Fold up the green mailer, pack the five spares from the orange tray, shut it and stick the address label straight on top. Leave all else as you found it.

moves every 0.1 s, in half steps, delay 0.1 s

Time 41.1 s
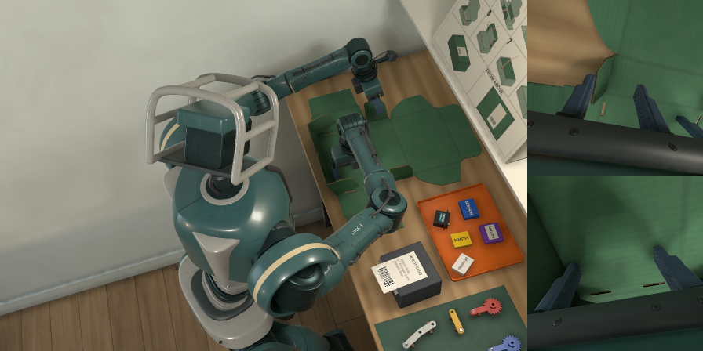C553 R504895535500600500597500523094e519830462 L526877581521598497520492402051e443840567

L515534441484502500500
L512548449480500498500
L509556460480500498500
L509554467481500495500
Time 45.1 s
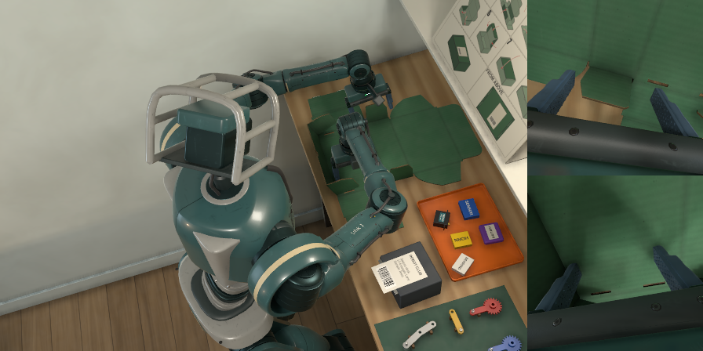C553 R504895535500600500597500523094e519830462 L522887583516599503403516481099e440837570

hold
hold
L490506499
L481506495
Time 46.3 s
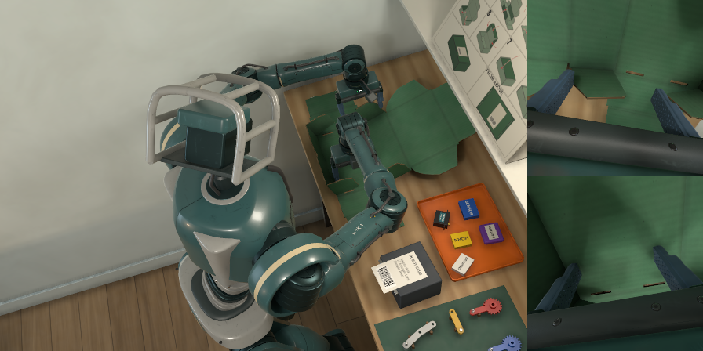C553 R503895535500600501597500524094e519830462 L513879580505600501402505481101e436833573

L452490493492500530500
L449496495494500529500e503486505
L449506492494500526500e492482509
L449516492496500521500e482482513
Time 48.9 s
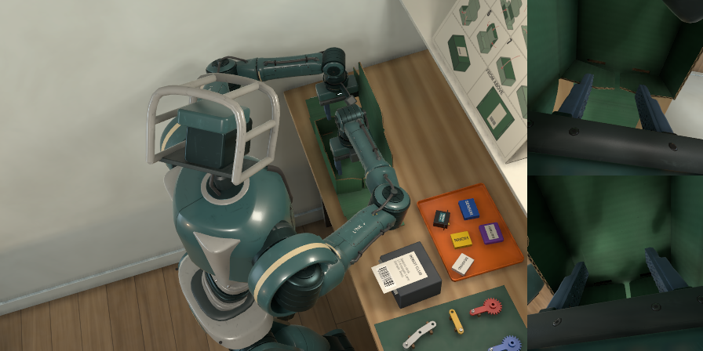C553 R503884535500600500597500522070e522825462 L498879578501600501402501481056e422828579

R511442459498528501460e538482466
R514474436498546501460e546500448
R519490425498556501460e548510435
R520496422498558501466e544514431
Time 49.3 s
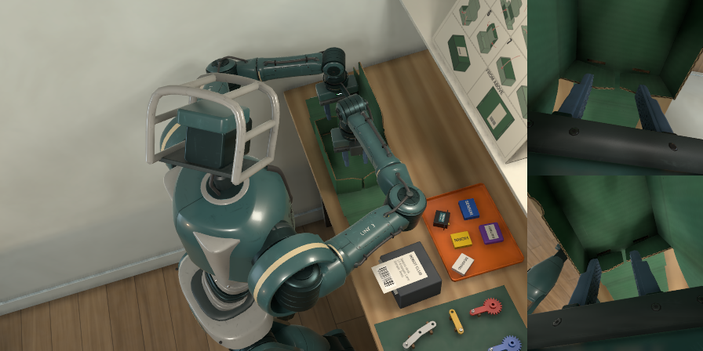C553 R505870526500600501600500503034e530820455 L498879578501600501402501481056e422828579

R519500425498558501500e537516432
R519506429498558501500e531516434
R519510436498558501500
R517512444498558501500
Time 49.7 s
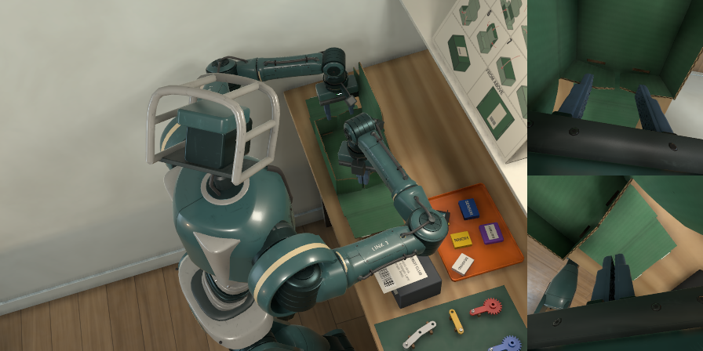C553 R509869509500600501592500461000e539823440 L498879578501600501402501481056e422828579

R516514447498558501500
R517516449500556500500
R515516450500556500500
R516516452498556501500
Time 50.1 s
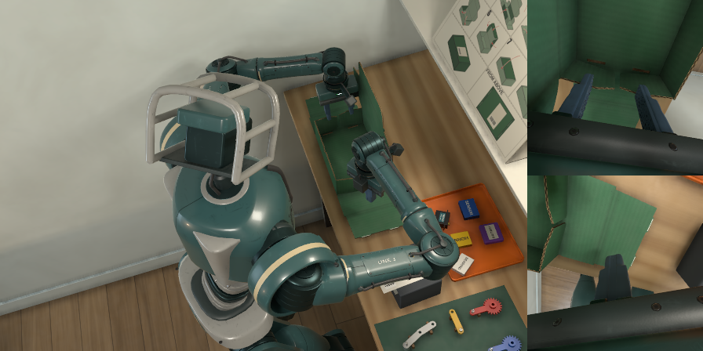C553 R513872495500600501563501422000e543828425 L498879578501600501402501481056e422827579

R516518452498556501500
R514526455497554499500
R512552468497538499500
R508576482500518500500
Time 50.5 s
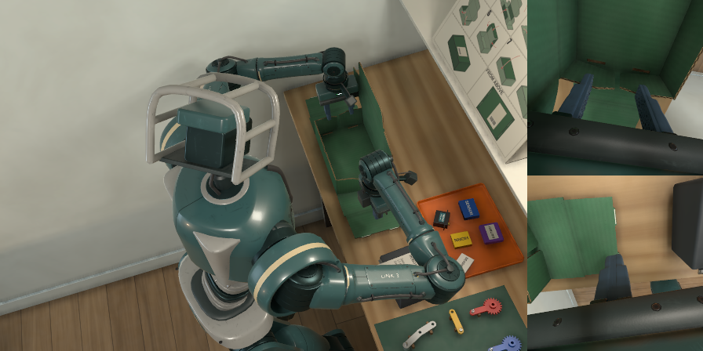C553 R516875486500600500530500405000e543831416 L498879578501600501402501481056e422827579

R504582491e490528478
R502572499e491522492
R503552501
R501534502
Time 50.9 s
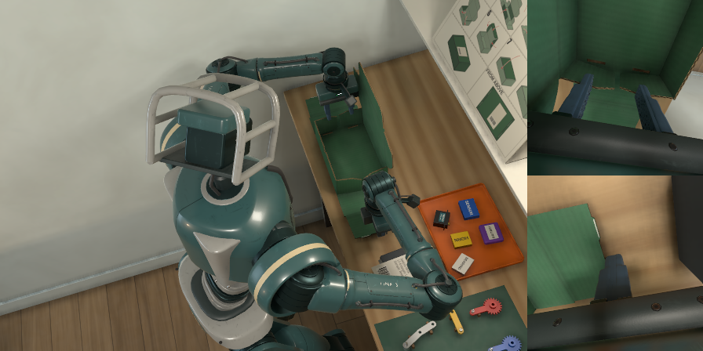C553 R517891483500600500522500402000e541837411 L498879578501600501402501481056e422828579

R501518502
hold
hold
R498502517
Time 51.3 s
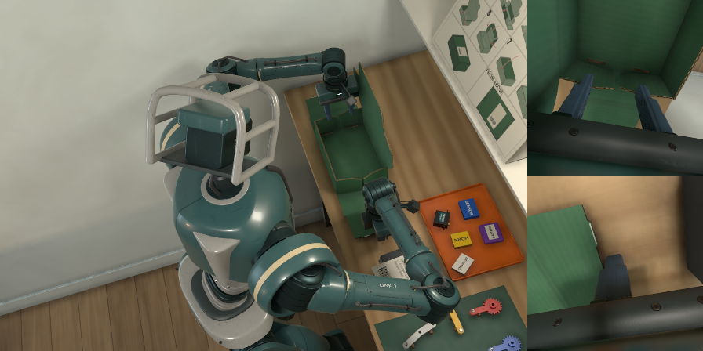C553 R517895483500600501522501403000e540839411 L498879578501600501402501481056e423828579

R496502530
R497502527
hold
R498492517
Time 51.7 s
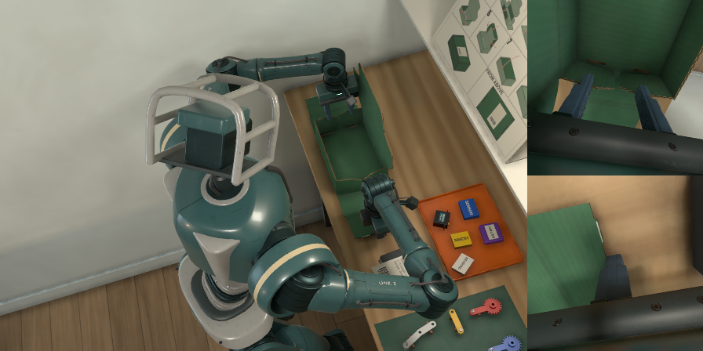C553 R516895485500600499522499403000e539839414 L498879578501600501402501481055e423828579

R498480517503500501500
R498472520
R498470520
R496468525
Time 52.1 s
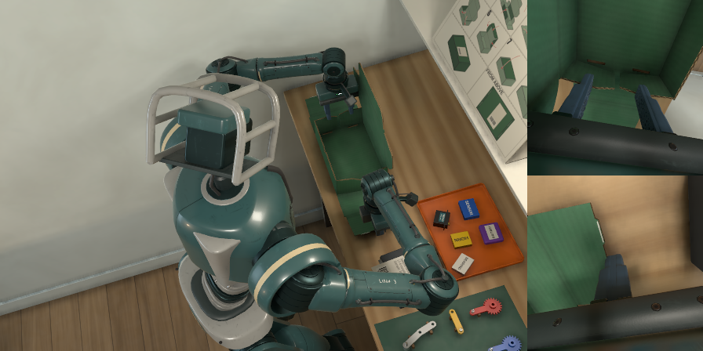C553 R516892486500600498522498403000e540838415 L498879578501600501402501480055e422828579

R495464531
R493466536505500501500
R492474542508500502500
R491490549521500504500
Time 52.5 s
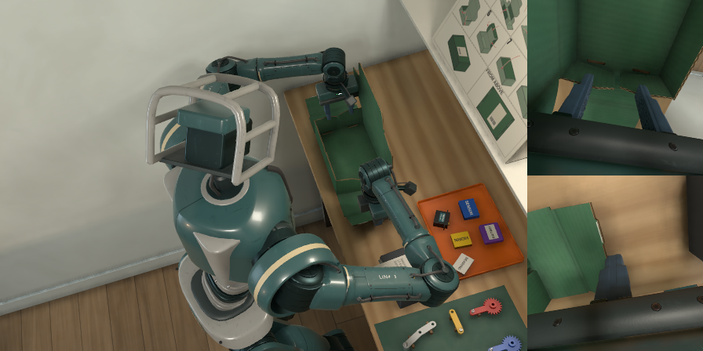C553 R515884490500600500523500403000e540835421 L498879578501600501402501480055e422828579

R489506557534500506500
R489514553543500510500e493522465
R492514546545500511500
R497524527529500506500
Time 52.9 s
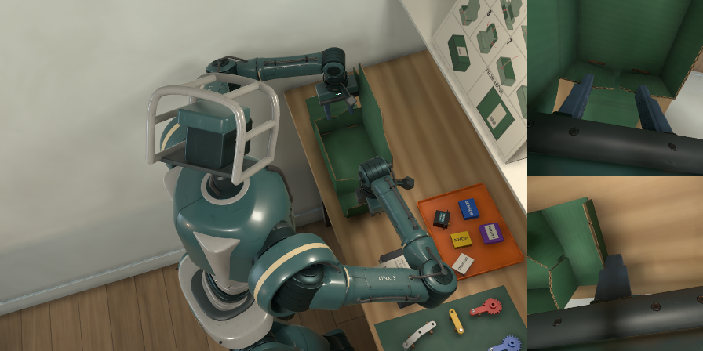C553 R513884500495597525522526406000e539840415 L498879578501600501402501480055e422827579

R501538509511500503500
R501550502
R502554499
R500538500
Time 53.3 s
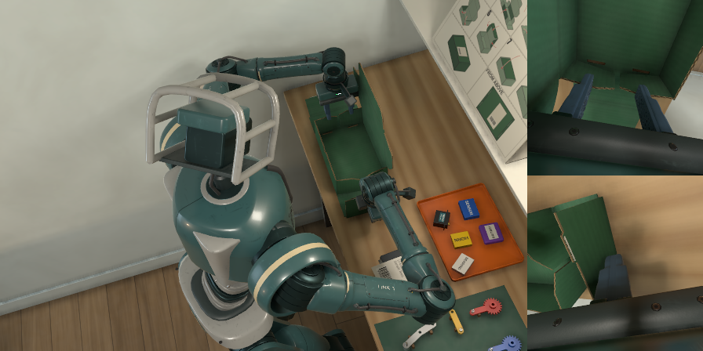C553 R512891502493594534521535409000e537844411 L498879578501600501402501480055e422827579

hold
R500508507
hold
R500504507
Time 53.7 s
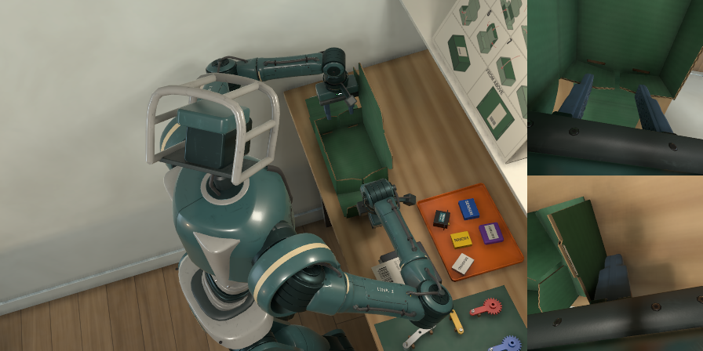C553 R513894501493594534521534408000e536845410 L498879578501600501402501480055e422827579

hold
R500502507
R501488509
R499474510
R497462515
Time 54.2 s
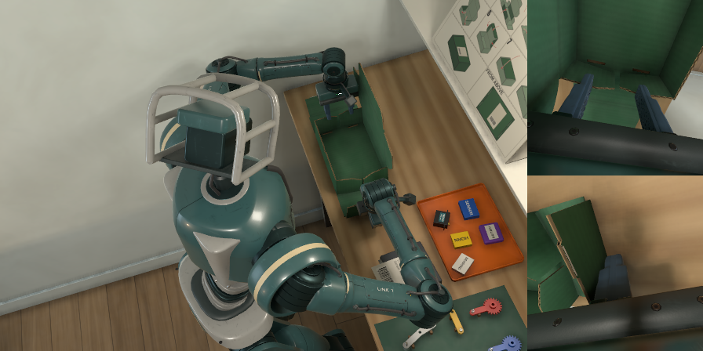C553 R513894501493594533521534408000e536844411 L498879578501600501402501480056e422827579

R497458523
R495458531500500500500
R493460536
R493464543497500499500e505478553
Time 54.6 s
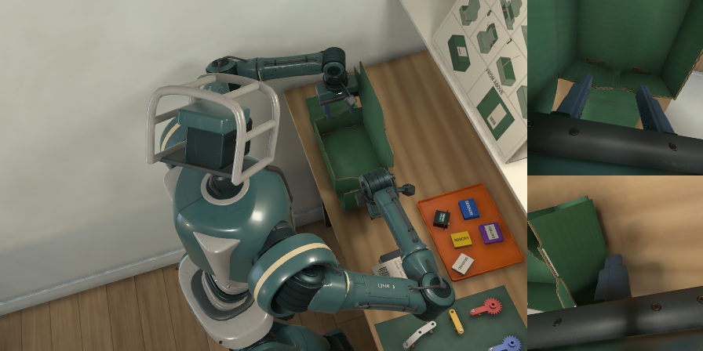C553 R512886504493594532521533408000e538842415 L498879578501600501402501480059e423827579

R492472546492500498500
R491480549490500499500
R491488549490500499500
R491496549490500499500
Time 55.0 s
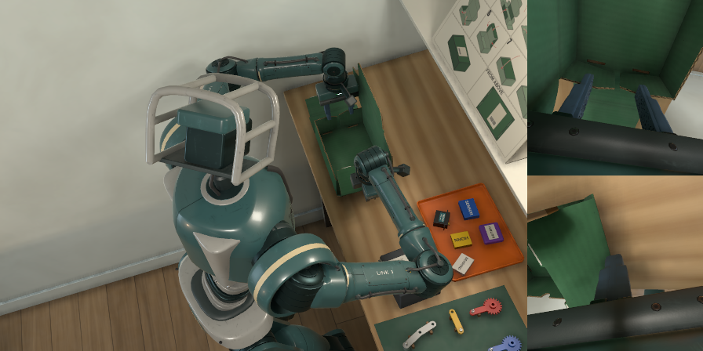C553 R510877513494596527521528406000e537836430 L498879578501600501402501480055e423828579

R491502549491500496500
R495506531494500497500
hold
hold
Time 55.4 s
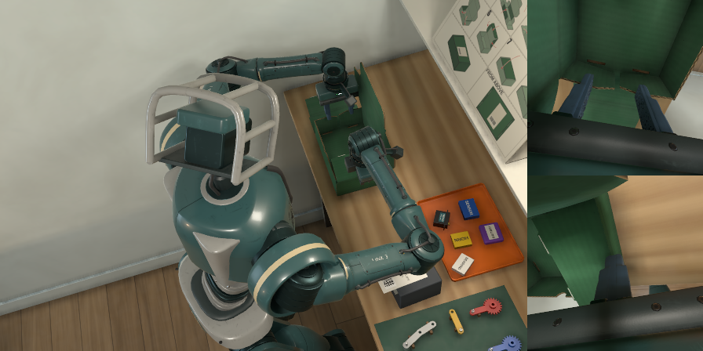C553 R508876520496597523521523405000e535835438 L498879578501600501402501480055e423828579

R503504505498498501540
R503500505498498501540
R504498502500500500540
R503496501503500501540
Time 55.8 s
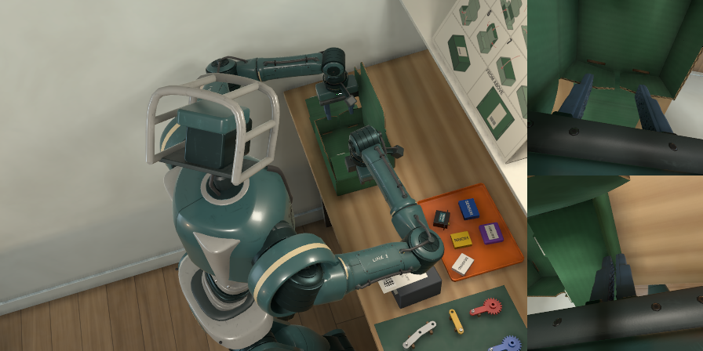C553 R508875520495597522522523405010e535834438 L498879578501600501402502480055e422828579

R503498498503500501540
R503502498504500502538
R503504501505500501500
R500504504505500501500
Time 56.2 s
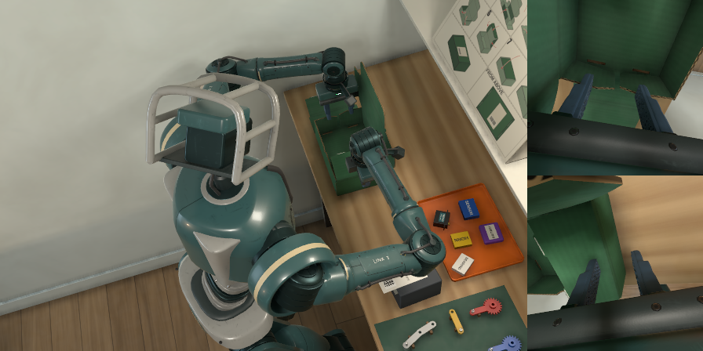C553 R509875519494597525522526406046e536835436 L498879578501600501402501480055e422828579

R498508513505500501500
R498512520508500502500
R496514530505500501497
R493514536503500501486
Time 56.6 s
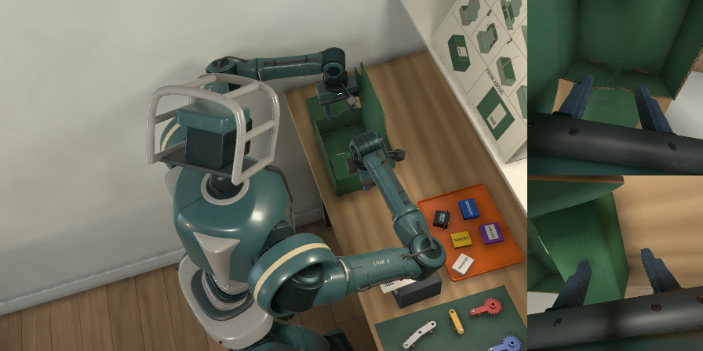C553 R508876521493595531521532408066e535837435 L498879578501600501402501480055e422828579

R492518539497500499500
R494524534487500498487
R499534522471500494500
R501542509460500491489
